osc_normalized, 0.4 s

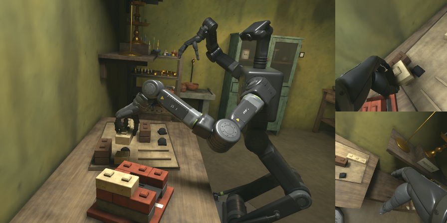R 406 -162 1240, 0 0 -100, 100 0 0, 96, tips 15 -12 123, 21 106 124, 4 106 125, -13 107 122, -28 104 102. L 552 452 957, 1 0 -100, -99 -13 -1, 33, tips 16 -14 124, 14 -79 125, 6 -45 63, -10 -43 56, -22 -41 51. Base. Camera 228 1212 1324, 19 -93 -31, -97 -23 8

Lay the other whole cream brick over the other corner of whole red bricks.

[0.000, 0.000, 0.000, 0.000, 0.000, 0.000, -1.00, 0.000, 0.000, 0.000, 0.000, 0.000, 0.000, 0.000, 0.000, 0.000, 0.000, 0.000, 0.000, 0.000, 0.000, 0.000, -0.216, 0.541, 0.108, -0.004, 0.001, -0.183, 0.62, -0.009, 0.045, 0.019, -0.004, -0.042, 0.019, 0.000, 0.000, 0.000, 0.000, 0.000, 0.000, 0.000, 0.000, 0.000, 0.000, 0.000, 0.000]
